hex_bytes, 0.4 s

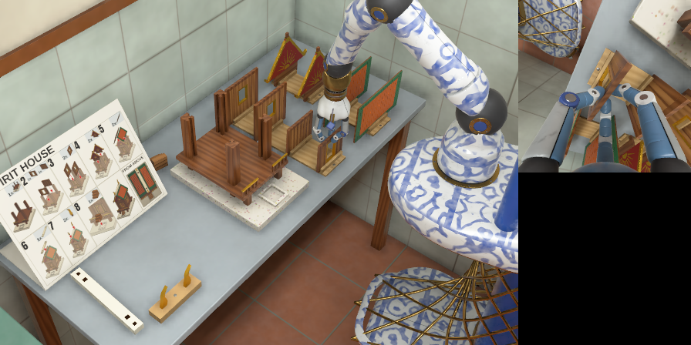R 202 1303 1431, 1 100 -1, -76 1 64, 12, tips 0 -8 147, 14 10 148, -13 10 148. Base. Camera 1408, 0 71 70, 100 0 0

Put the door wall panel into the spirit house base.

8A78205617FD8287FBFFE800800800800800800800800800800800800
